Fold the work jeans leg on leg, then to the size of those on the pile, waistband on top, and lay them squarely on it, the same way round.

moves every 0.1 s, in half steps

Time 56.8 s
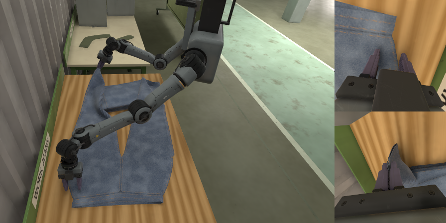C540 R401718613453588494588547511007e510698624 L419748395505597476402500482047e486679461

L498512500500492500500
L498514500502494502500
L500514500
L500514500
L500510500
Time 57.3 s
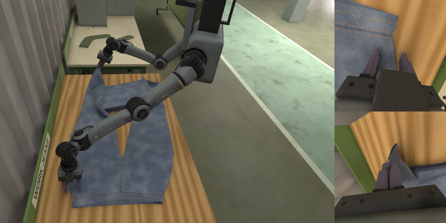C540 R401718613453588494588547511007e510698624 L418751394505597477403500478047e484675460

hold
L502510502
hold
L502510500498500500493
L504510501
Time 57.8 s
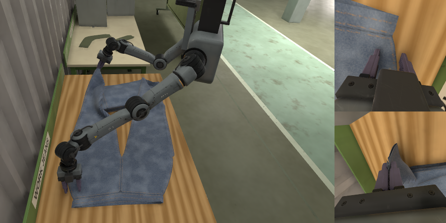C540 R401718613453588494588547511007e510698624 L418751394506597476403501477047e484674460

L506510501500500502486
L508510501
L506510503500502502491
L506510503
L506510503498500500493
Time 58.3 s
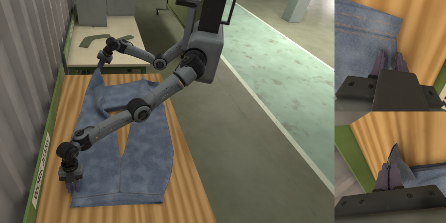C540 R401718613453588494588547511007e510698624 L420751394506597477402500478021e485678460

L508510503
L508510503498500500493
L508510503
L508510503500500500494
L510510503
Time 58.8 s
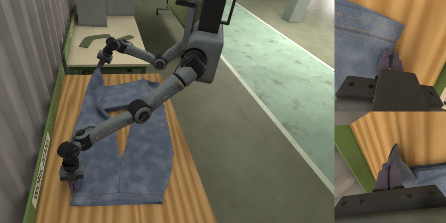C540 R401718613453588494588547511007e510698624 L421751395506597476403500478009e486680461

L512510504500500500495
L512510504500500500495
L512510504
hold
hold
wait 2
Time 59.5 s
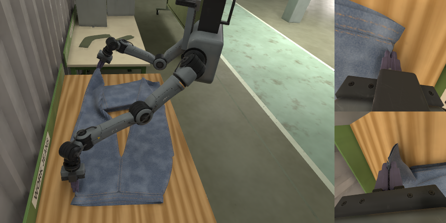C540 R401718613453588494588547511007e510698624 L422751395505597476403499477003e488683462

hold
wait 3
Re492492511
Re487486520
Re485484522
Re485482520
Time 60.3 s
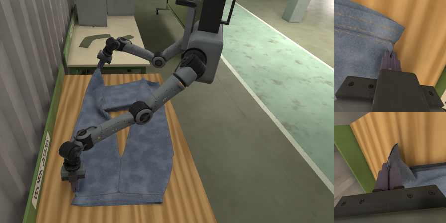C540 R401718613453588495588547511007e508695627 L422751395505597476403499477003e488683462

Re484480524
Re482478526
Re481476530
Re483474532
Re483470534
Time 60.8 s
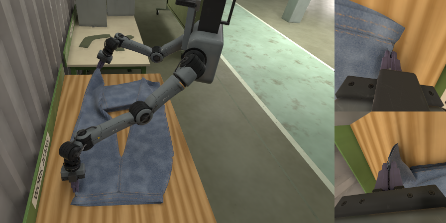C540 R401718613453588495587547511007e503689635 L422751395505597476403499477003e488683462

R502500500e485468536
Re485466536
Re487466536
R502500502e487464536
Re487462536
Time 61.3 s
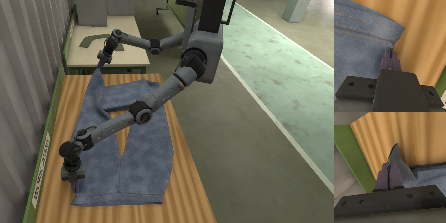C540 R400718613453588495587547511007e499680645 L422751395505597476403499477003e488682462

Re489462535
Re489460531
Re490458529
Re490458527
R503496505e494466525 L508504503500502500500
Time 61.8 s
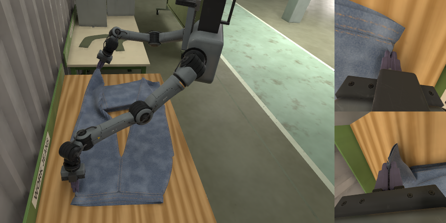C540 R401718613453588495588547511007e496669654 L422751395505597476403499478003e488682461

R505492509500498502500e501480522 L512494504
R506490511499498504500e507494521 L512486504500504502500
R506488513499500504500 L508480501499504506500
R506486513499500504500 L508476501499504506500
R508484515499500506500 L510472501499504506500
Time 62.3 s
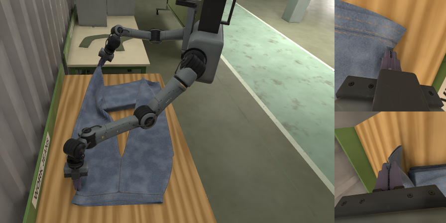C540 R402715616450586494586550511007e498667659 L424746395500597475402495481002e493689462

R510484514499500506500 L512472502499504506500
R512484514499502506500 L514470500497504508500
R510482514499502508500 L514468500497504510500
R512482516499500510500 L516468502499504510500
R516480516499500510500 L516468502499506510500
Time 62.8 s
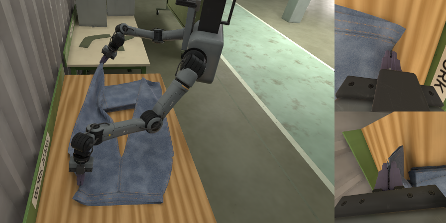C540 R406710620444582493582557510007e503669666 L428737396490596474402486485002e501697463

R518480515499500508500 L516468502498506512500
R518480515499500508500 L518466501498506514500
R522480515499502510500 L520464501498506514500
R524480514499502510500 L522466501498504514500
R524482514501500510500 L522468503498504516500
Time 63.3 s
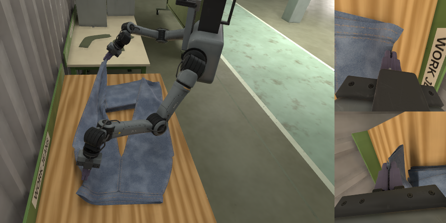C540 R412705623437577493577563509007e509670674 L434728396476593473404473491002e509703466

R525484512501500510500 L522470503496506516500
R527486510499500510500 L524472502496506514500
R529488510499500510500 L524476502498506512500
R529488510499500508500 L524476502498506512500
R529490508499500508500 L524478502498504512500
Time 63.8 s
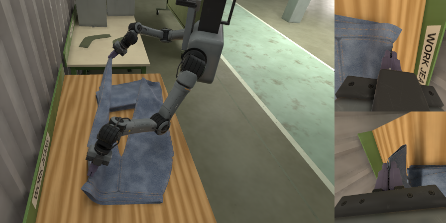C540 R420701625431572492571570508007e518672681 L441720397463589473408460497002e512708472

R531490509499502508500 L524480502499504510500
R531492509499502508500 L524482502499504510500
R529494506499500508500 L524482502497504510500
R529496506499500506500 L522484503499504510500
R527494506501500506500 L522486501499504508500
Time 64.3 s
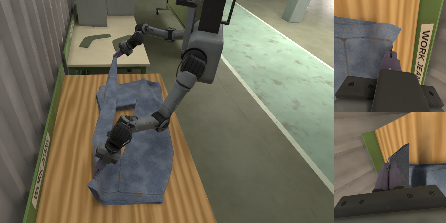C540 R428700627426567492566574507007e527673687 L447716398453584473412452501002e512711479

R523496506501500506500 L518488501499502506500
R522498503499500506500 L516490500499502506500
R516498504 L510494499
R506498503 L504498501
hold
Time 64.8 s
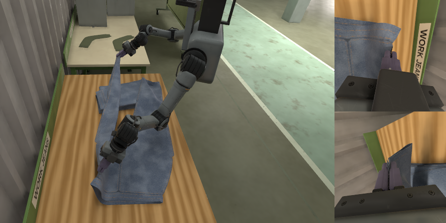C540 R432699628424564491564576507007e532674691 L450714399450583474414449503002e511711482

hold
hold
hold
hold
hold
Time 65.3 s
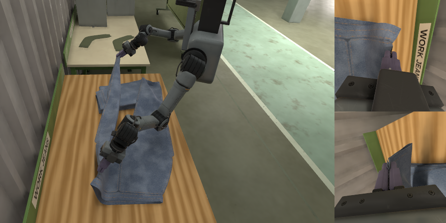C540 R432699628424565491564576507007e532674690 L450714399450583474414449503002e511711482

hold
hold
hold
hold
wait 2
B498499500
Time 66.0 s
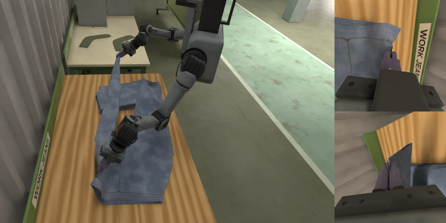C540 R432699628424565491564576507007e532674690 L450714398450583474414449503002e511711482

B491495500
B478490500
B464485500
B454480500
B450478500
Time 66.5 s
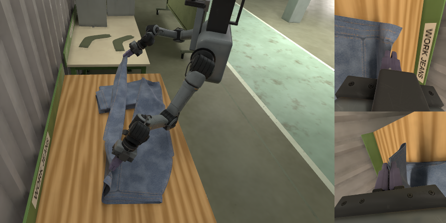C540 R447699631424565491564576507007e547674694 L466714402450583474414449503002e527711486

L500500500500500502500 B449477500
B453479500
B461483500
B472488500
B486494500
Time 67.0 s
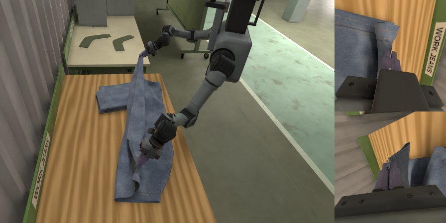C540 R473700638424565491564576507007e572674700 L491715408450583474414449503002e551711492

hold
hold
hold
hold
hold
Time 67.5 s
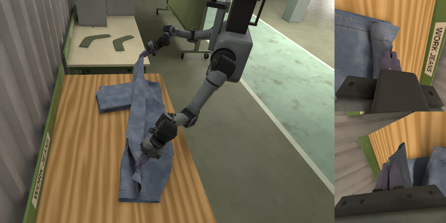C540 R473699638424565491564576507007e573674700 L491714408450582474414449503002e552711493

hold
hold
hold
R500500500 L500500500
hold
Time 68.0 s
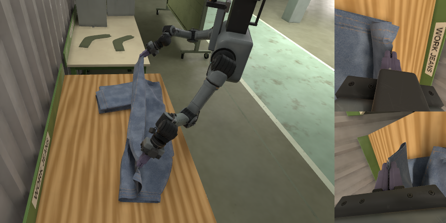C540 R473699638424565491564576507007e573674700 L491714408450582474414449503002e552711493

hold
hold
hold
hold
hold
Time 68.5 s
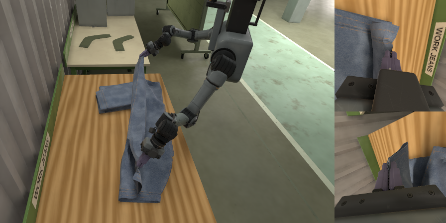C540 R473699637424565491564576507007e573674700 L491714408450582474414449503002e552711493

hold
hold
hold
hold
hold
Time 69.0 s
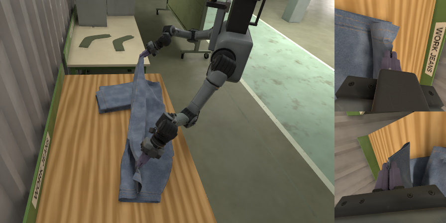C540 R473699637424565491564576507007e573674700 L491714408450582474414449503002e552711493

hold
hold
hold
hold
hold
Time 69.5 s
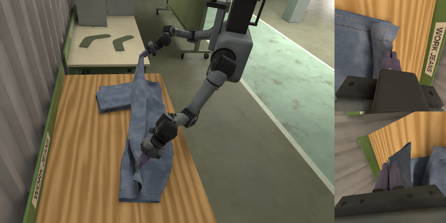C540 R473699637424565491564576507007e573674700 L491714408450582474414449503002e552711493

hold
hold
hold
hold
hold
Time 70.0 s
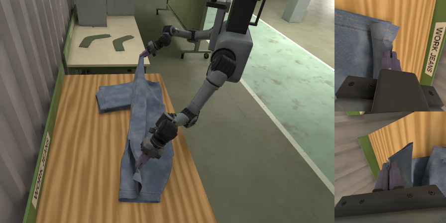C540 R473699637424565491564576507007e573674700 L491714408450582474414449503002e552711493

hold
hold
hold
hold
R502508498 L507504497500500502500
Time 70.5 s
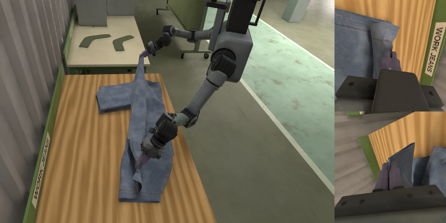C540 R473699637424565491564576507007e573674700 L491714408450582474414449503002e552711493

R507518497 L515512494501500506500
R509524497 L519516493501502508500
R509524497 L520518491501502508500
R511528496 L520518491501502508500
R515530494 L522520491501502508500
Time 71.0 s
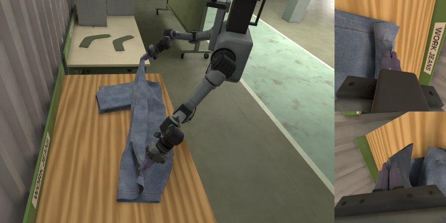C540 R475706636424565491564576507007e576676701 L496719406444579476418443503002e545709500

R517530496 L523522493501500508500
R518530499 L523522495501500508500
R522530499 L521522497501502508500
R527530498 L519522497501502506500
R531530498 L519522495501500506500
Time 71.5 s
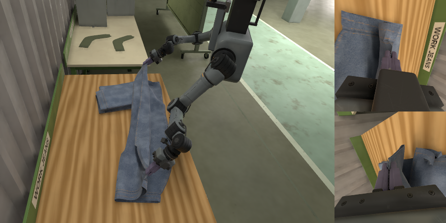C540 R481714636424565492564576507007e583678702 L502725406437575478423436504002e537704504

R533532499 L521524495501500506500
R534530501 L519524497501500506500
R534530501 L519524497499500506500
R533530499 L518524499499502506500
R531532498 L516524498501500506500
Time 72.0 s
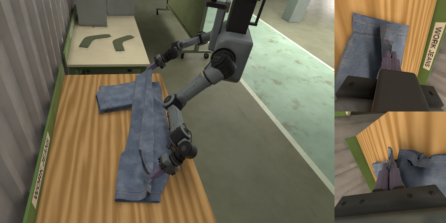C540 R490723636424565492564576507007e592679705 L507732405432571479427431504002e530698504

R530534500 L515524496501500504500
R528534500 L514524498501500504500
R526534500 L516524498501500504500
R524534500 L514522498
R522534501500500498500 L512522498502500502500
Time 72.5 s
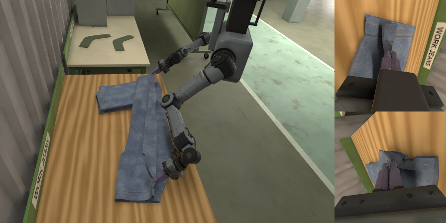C540 R498732636424565491564576507007e599679706 L512739405429568480430429503002e527695502

R522532501 L512522500501500504500
R520530501 L510522499
R518530501500500498500 L508520499502500502500
R516528502 L508518499
R516526502500500498500 L508516499
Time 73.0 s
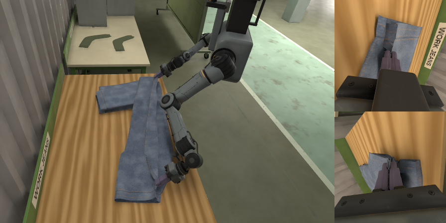C540 R503741636425566491565575508007e603681706 L514744405427566482432427502002e526693499

R514522502 L508516499
R510518501 L506512501
R506512501 L502506500
hold
hold
hold
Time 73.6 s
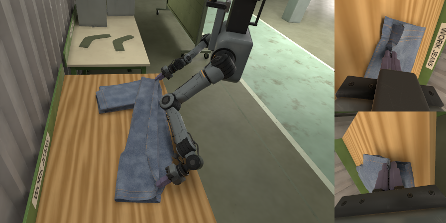C540 R505745636426566491566575508007e604682705 L515747405428566482432427502002e526693498

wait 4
R502500500500502498507 L500500500502500500511
hold
R500500500500500500500
hold
hold
